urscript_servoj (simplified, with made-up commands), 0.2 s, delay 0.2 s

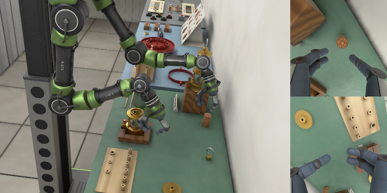R joints -2 -13 130 -16 -79 -158, 422 -236 1021, 0 0 -100, -93 37 0, 33, tips 0 -26 129, 12 25 130, -12 24 130. L joints -9 29 70 24 -66 141, 683 83 980, -1 0 -100, 71 -70 0, 49, tips 0 34 146, 12 -32 146, -12 -32 146. Torso joints 759. Base. Camera 420 -1333 1901, -3 84 -54, 99 9 8
right: servoj([-0.0426, -0.2338, 2.2632, -0.2745, -1.3783, -2.7575])
right: rq_move(188)
right: set_thumb([0.000, -0.026, 0.129])
right: set_index([0.012, 0.025, 0.130])
right: set_middle([-0.012, 0.024, 0.130])
left: servoj([-0.1585, 0.5037, 1.2175, 0.4208, -1.1595, 2.4676])
left: rq_move(156)
left: set_thumb([0.000, 0.034, 0.146])
left: set_index([0.012, -0.032, 0.146])
left: set_middle([-0.012, -0.032, 0.146])
set_torso([0.759])
set_base([0.000, 0.000, 0.0000])

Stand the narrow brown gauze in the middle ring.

right: servoj([-0.0426, -0.2352, 2.2651, -0.2743, -1.3785, -2.7575])
right: set_thumb([0.000, -0.026, 0.130])
right: set_index([0.012, 0.024, 0.130])
right: set_middle([-0.012, 0.025, 0.131])
left: servoj([-0.1449, 0.5642, 1.0247, 0.4213, -1.0168, 2.4520])
left: rq_move(155)
left: set_index([0.012, -0.033, 0.146])
left: set_middle([-0.012, -0.033, 0.146])
